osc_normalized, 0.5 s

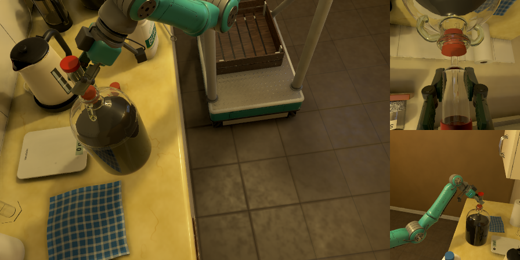R 932 -626 1261, 23 -71 -66, 95 30 0, 30. Camera 1387 -380 1771, -50 -1 -87, 12 99 -7

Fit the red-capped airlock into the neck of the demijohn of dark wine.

[-0.042, 0.139, -0.004, -0.004, -0.005, 0.000, -0.44]
